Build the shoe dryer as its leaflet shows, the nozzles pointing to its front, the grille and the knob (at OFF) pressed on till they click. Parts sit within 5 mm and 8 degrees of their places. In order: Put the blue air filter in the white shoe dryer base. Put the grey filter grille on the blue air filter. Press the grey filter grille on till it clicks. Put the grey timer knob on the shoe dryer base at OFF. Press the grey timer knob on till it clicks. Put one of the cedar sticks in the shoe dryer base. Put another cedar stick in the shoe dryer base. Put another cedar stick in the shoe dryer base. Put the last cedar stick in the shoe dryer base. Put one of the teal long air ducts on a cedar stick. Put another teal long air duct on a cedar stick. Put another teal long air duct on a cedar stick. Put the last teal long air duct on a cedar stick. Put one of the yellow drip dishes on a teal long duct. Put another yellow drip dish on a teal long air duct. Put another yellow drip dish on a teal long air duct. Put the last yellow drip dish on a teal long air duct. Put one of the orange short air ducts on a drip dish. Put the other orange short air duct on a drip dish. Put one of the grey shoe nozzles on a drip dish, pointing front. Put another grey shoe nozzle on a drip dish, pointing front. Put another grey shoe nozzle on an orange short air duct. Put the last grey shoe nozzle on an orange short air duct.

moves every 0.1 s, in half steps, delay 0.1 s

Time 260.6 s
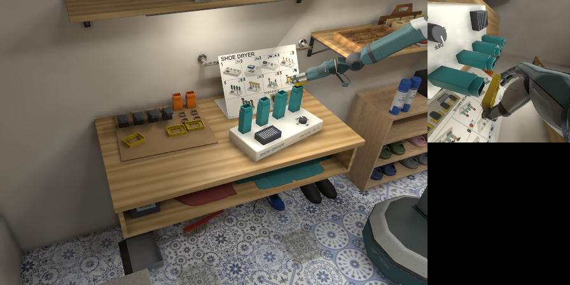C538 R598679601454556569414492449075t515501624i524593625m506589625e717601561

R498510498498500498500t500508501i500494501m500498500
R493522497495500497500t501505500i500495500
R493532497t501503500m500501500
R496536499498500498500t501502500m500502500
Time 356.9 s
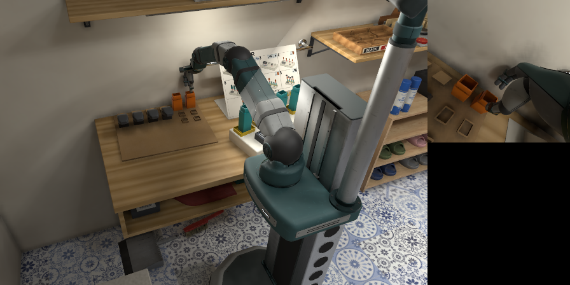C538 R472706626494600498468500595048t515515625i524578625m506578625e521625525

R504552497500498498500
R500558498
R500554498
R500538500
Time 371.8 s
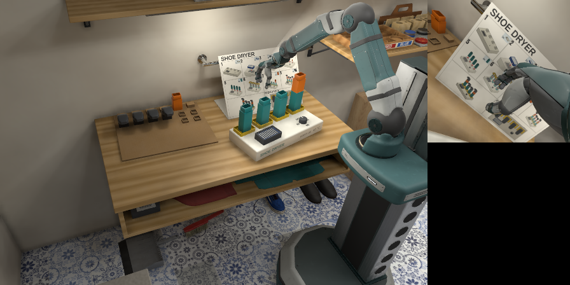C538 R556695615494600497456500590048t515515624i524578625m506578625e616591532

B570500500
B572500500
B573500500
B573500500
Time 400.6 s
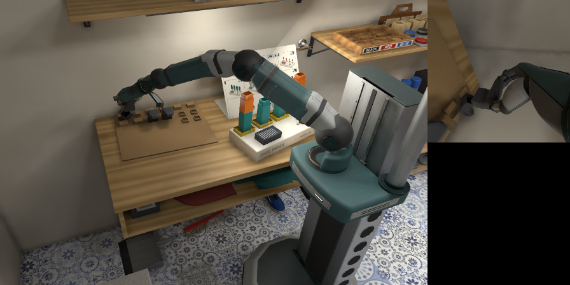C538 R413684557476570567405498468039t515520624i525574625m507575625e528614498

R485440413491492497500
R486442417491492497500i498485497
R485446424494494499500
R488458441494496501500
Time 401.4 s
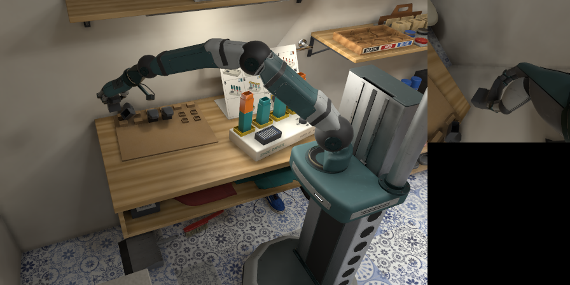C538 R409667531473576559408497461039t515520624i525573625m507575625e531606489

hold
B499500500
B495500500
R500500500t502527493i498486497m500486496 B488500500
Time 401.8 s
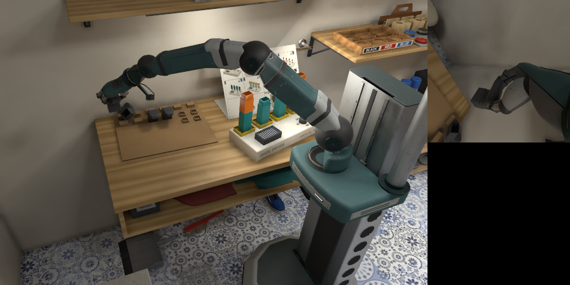C538 R409667531473576559408497461039t515520624i525573625m506575625e531606489

Rt502526493 B481500500
B476500500
B470500500
Rt502528492 B464500500
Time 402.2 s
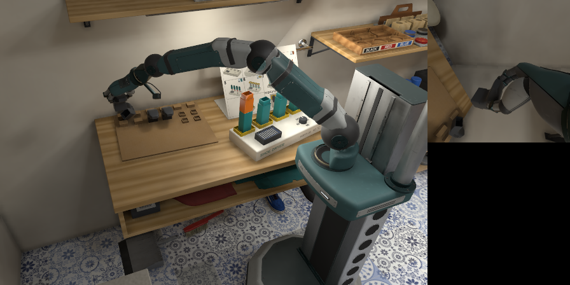C538 R415667534473576559408497461039t515520624i524573625m507575625e537606492

Rt502529491i498485496m499485495 B459500499
B454500499
Ri498484496 B449500499
Rt502531491m499484495 B444500500
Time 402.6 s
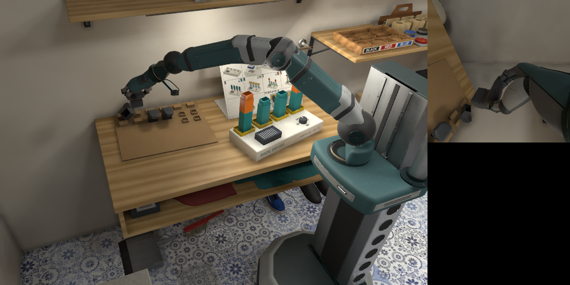C538 R434667542473576559408497461039t515520624i524573625m507574625e559606500

Rt502532490i498484496 B440500500
B437500500
B434500499
B431500499
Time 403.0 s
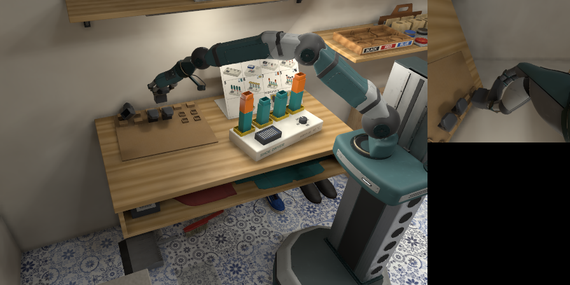C538 R458667552473576559408497461039t515520624i524573625m506574625e584606511

B429500499
Rt502531491 B428500500
B427500500
B426500499
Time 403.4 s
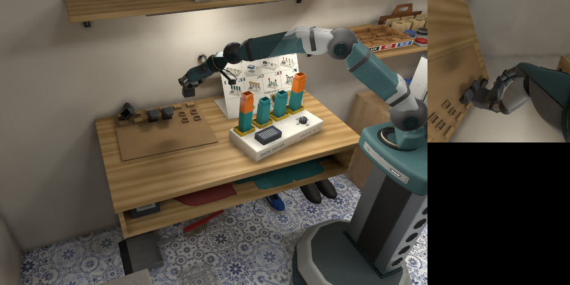C538 R487667563473576559408497462038t515520624i524573625m506574625e613606522

B426500499
Rt503529491m500485495 B426500499
B427500500
B428500500
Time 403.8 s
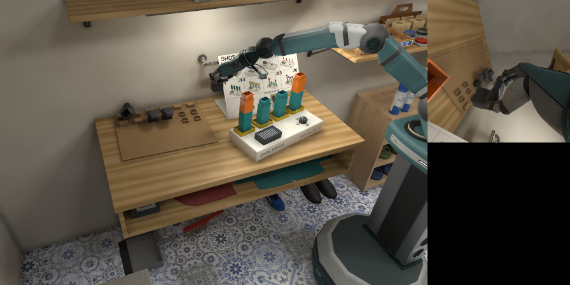C538 R517667576473576559408497462038t515520624i524573625m506574625e642606534

B430500500
B433500499
B436500499
B440500499
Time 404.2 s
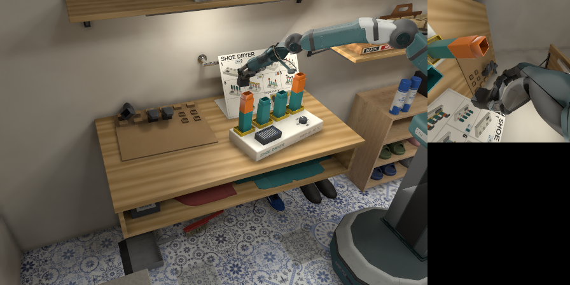C538 R541667585473576559408497462038t515520624i525573625m506574625e663606542

B444500500
B448500500
B453500500
B458500499
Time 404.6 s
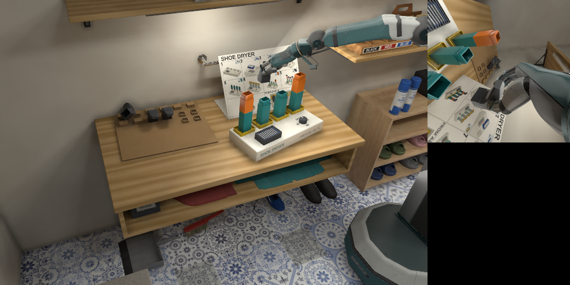C538 R567667596473576559408497462038t515520624i525573625m506574625e691606553

B463500499
B469500500
B475500500
B480500500
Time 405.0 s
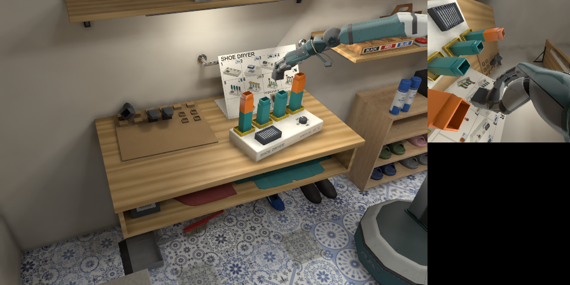C538 R581667601473576559408497462038t515520624i525573625m506574625e704606558

B486500500
B493500500
hold
hold
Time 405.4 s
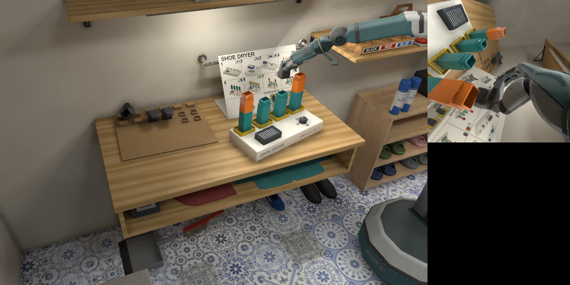C538 R586667603473576559408497462038t515520624i525573625m506574625e707606560

hold
hold
hold
hold
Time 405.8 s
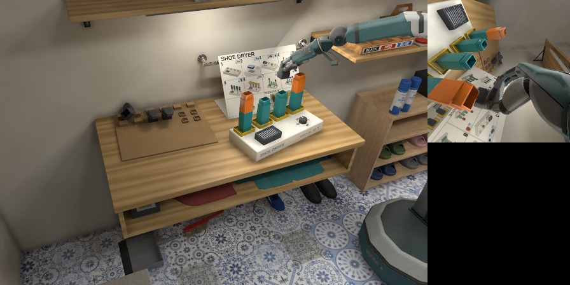C538 R585667603473576559408497462038t515520624i525573625m506574625e707606560

B496500500
B483500500
B467500500
B456500500
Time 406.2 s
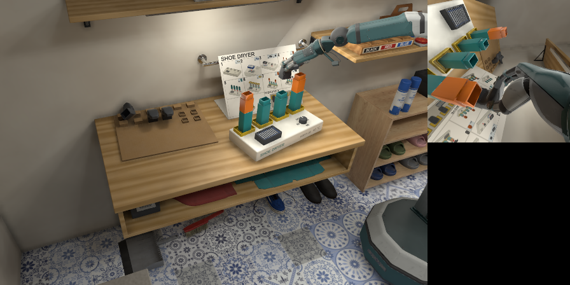C538 R591668606473576559408497462038t515520624i525573625m506574625e713606562

B456500500
B464500500
B480500500
hold
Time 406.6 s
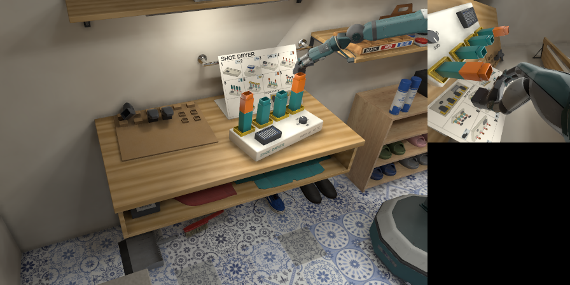C538 R606667611473576559408497462038t515520624i525573625m506574625e728606568

hold
hold
hold
hold
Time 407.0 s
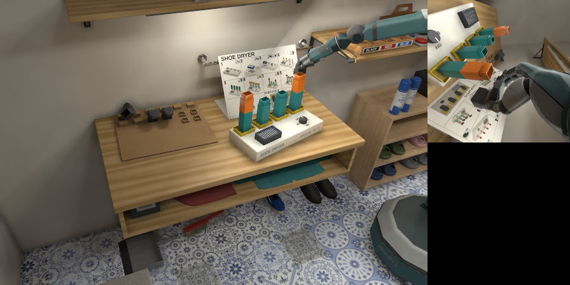C538 R605667611473576559408497462038t515520624i525573625m506574625e727606568

hold
hold
hold
R500480500t504529492i497485496
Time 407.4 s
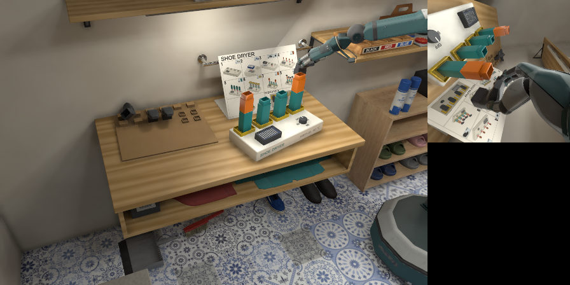C538 R606667611473576559408497462038t515520624i525573625m506574625e727606568

R500458500
R502434500
R500414500t502526493i498486497m500487496
R500404500t501521495i498489498m500490497
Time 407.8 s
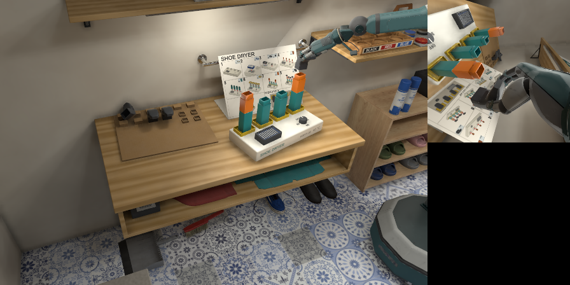C538 R605654611473576559408497462038t516520624i524573625m506574625e729604567

R500402500t502525494i498487497m500488496
R500400500t502528492i498485496m500486495
R497410494t502532490i498483496m500484495
R481462473500494500500t502533490i498483496
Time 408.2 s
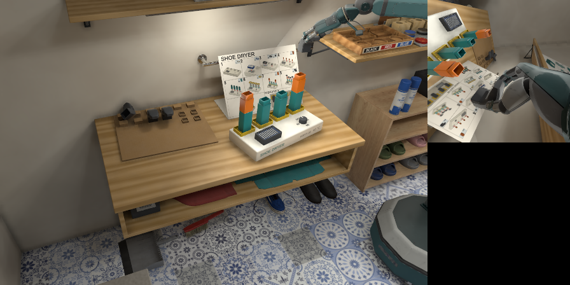C538 R605633610473576559408497462038t516520624i523573625m507573625e729604567

R463520452502490498500
R455558441502488498500
R455572439502488500500
R459574438502488500500t502530491i498485496m500486495
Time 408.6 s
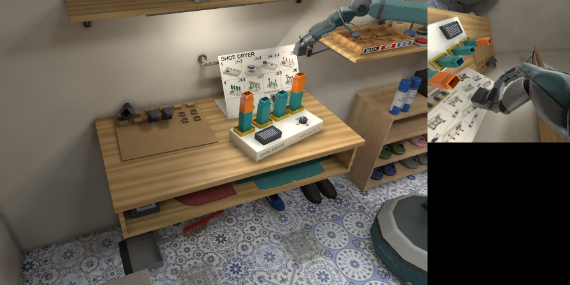C538 R597642599470576558411499455038t516520624i523573625m507573625e723611564

R456574437502488498500t501523495i499489498m500490497
R456574437502488498500
R457574439502488500500t500523495
R459570442502490500500
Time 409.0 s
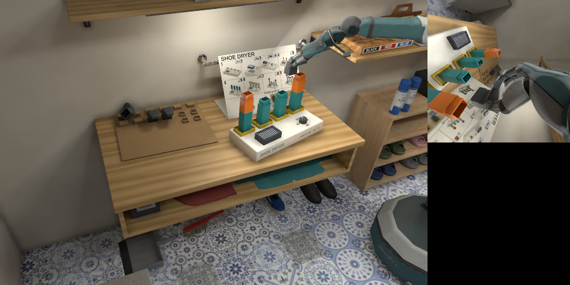C538 R589656588466576556415501448039t516519625i524573625m507574625e717618561

R464566447502492500500
R478554465500494500500
R489538482
R497520492500498500500
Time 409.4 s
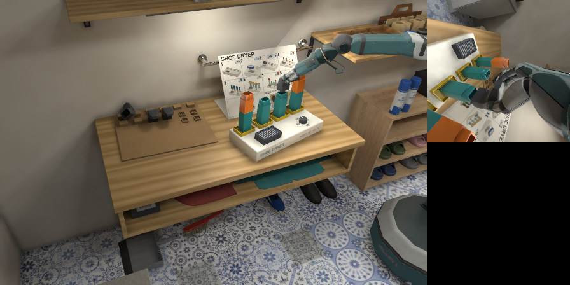C538 R582670578464575555417501444039t515519625i524573625m507574625e711631557

hold
hold
hold
R496498503499500496500
R496498501499500494500e480574503
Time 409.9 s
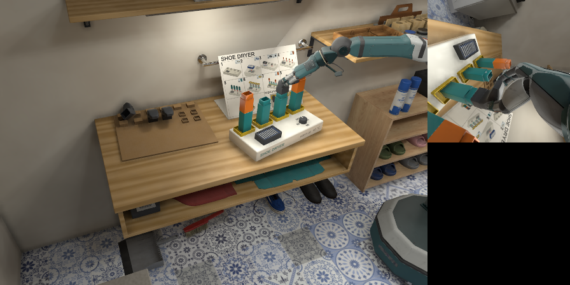C538 R582671578464575555418502443039t515519625i524573625m507574625e711632557

Rt502524494e488548502
Rt502525493i498488497m500489496
hold
R500500502t502523495m500489497
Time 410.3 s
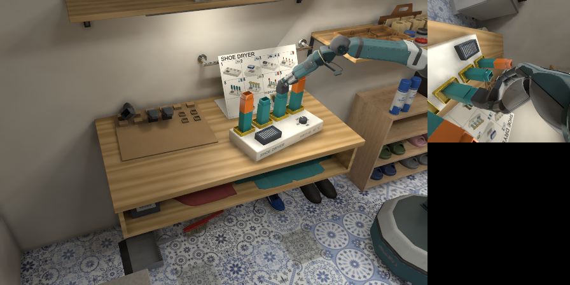C538 R581671578466576555418504443039t515520625i524573625m507574625e708641558

hold
Rt502524494
R498498500503498504500
R504502499504498510500
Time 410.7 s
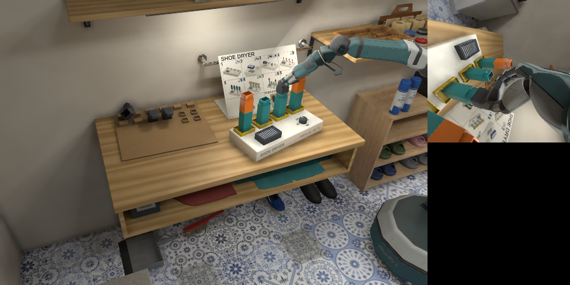C538 R582671578466576555418504443039t515519625i524572625m507574625e708641558

R516504497505498515500
R524504496505498517500t502526493m499488496
R518508497502498514500t502529492i498486497m499486496
R510512498502500512500t503532490i498484496m499485495
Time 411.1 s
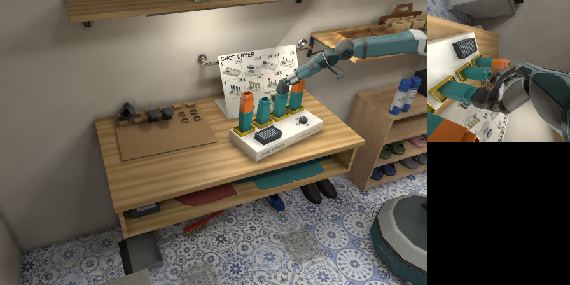C538 R584671578456570557419496442039t515520624i524573625m506574625e716620557

R504508499501500508500t503530491i498485496m500486495
R500502500t502524494i499488498m500489497
R494502501500500498500
R492502501499500496500
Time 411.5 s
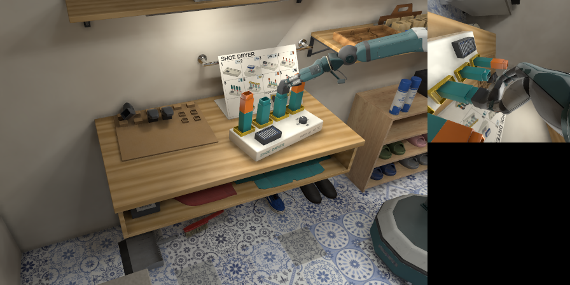C538 R584673578453568557419493442039t515520624i524573625m506574625e716619557

R492500501499500492500t501523494i498488497
R492500501498500488500
R490500502497500484500t501522495i498489497m500489497
R492502501499500484500
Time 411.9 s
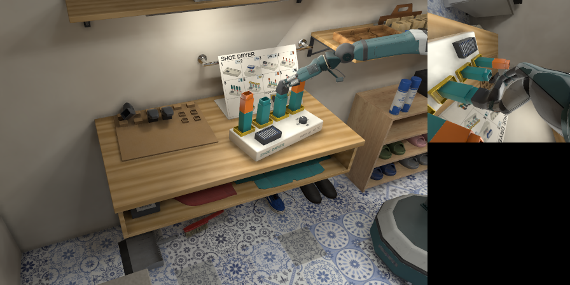C538 R583673578458571556419498442039t515520624i524573625m506574625e713626557

R496500501500500490500
R498500500499500496500t501524494i499488497
R500498500
hold
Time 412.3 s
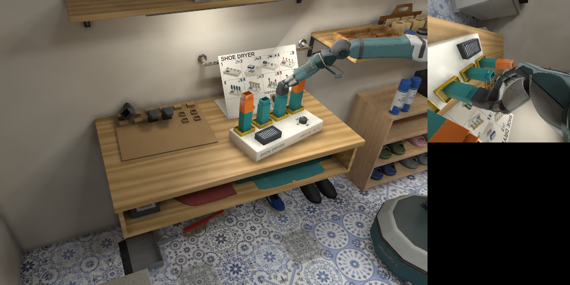C538 R582673578463574556419503442039t515520624i524573625m506574625e711632557

Rt502524494
R500506500
R500514500
R500520500
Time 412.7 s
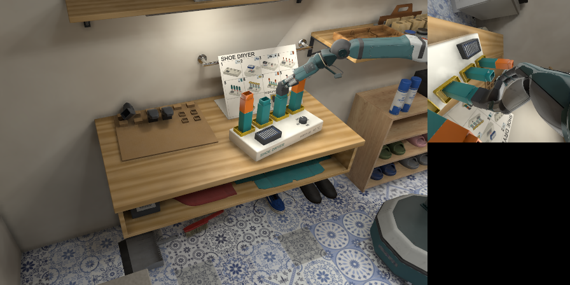C538 R582674578463574556419503442039t514520624i524572625m506574625e711632557

R500518500
R502514500
hold
hold
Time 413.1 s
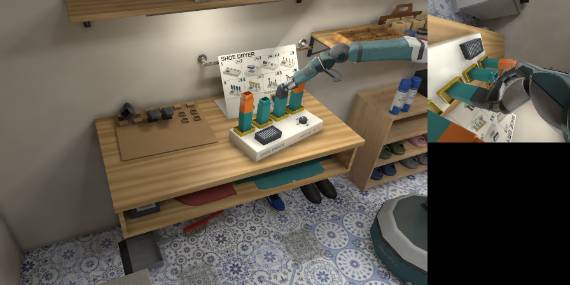C538 R582677578463574556419503442039t514520624i524573625m506574625e711632557

Rt502523495i498489498
Rt501511498i499495499m500495499
Rt500499500i500501500m500501500
Rt500498500i500502500m500502500
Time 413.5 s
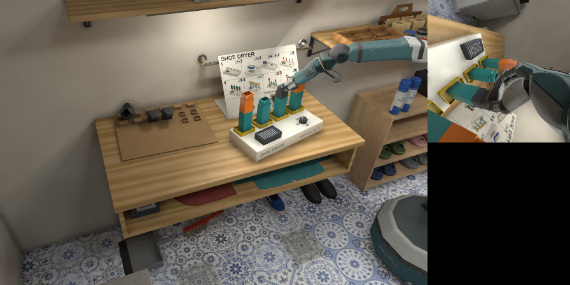C538 R582678578463574556419503442041t515518625i524574625m506575625e711631557

Rt500496500i500504500m500504500
Rt500493500i500507500m500507500
Rt500494500m500505500
Rt500497500i500503500m500502500
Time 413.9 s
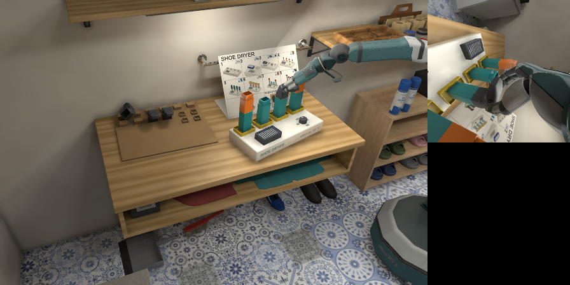C538 R582677578463574556419503442053t515512625i524580625m507581625e711632557

Rt501500500
R500488500
R500470500t500501500
R501448504
